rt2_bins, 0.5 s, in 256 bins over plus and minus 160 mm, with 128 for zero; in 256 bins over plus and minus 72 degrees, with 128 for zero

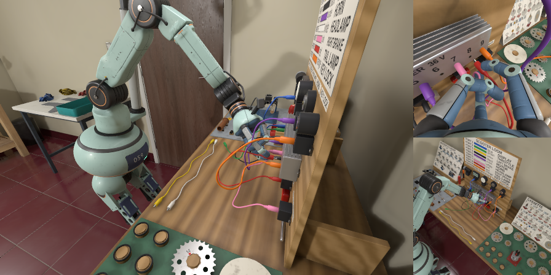R 634 -95 1006, 63 -58 -52, -78 -52 -36, 18, tips 0 28 101, 12 -1 143, -11 0 143. Base. Camera 658 -554 1305, -35 80 -48, 92 38 -4

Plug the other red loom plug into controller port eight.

0 139 129 128 127 128 129 249 128 128 128 128 128 128 128 128 128 128 128 128
